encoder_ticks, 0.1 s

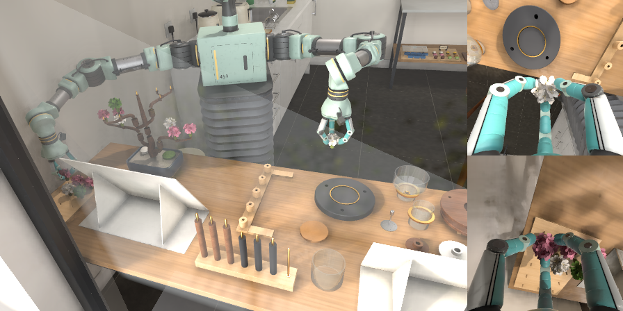R joints 96 77 -119 56 -100 85 72, 390 -698 809, 0 0 -100, 50 87 0, 34, tips 0 -26 146, 21 12 146, -22 13 146. L joints 101 52 -95 95 -120 114 -61, 512 315 958, 0 0 -100, 40 -91 0, 34, tips 0 25 146, 23 -12 146, -21 -12 146. Torso joints 304. Base. Camera 1466 24 1577, -82 -4 -57, 1 100 -8
3144,2919,696,2686,908,3018,2869,34,0,-26,146,21,12,146,-22,13,146,3202,2638,969,3129,681,3345,1358,34,0,25,146,23,-12,146,-21,-12,146,304,0,0,2048

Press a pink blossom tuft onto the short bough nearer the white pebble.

3264,2942,657,2753,830,3103,2876,19,0,-11,141,4,2,138,-4,2,138,3196,2639,975,3130,677,3346,1358,19,1,12,141,7,0,137,-10,-7,142,305,0,0,2048
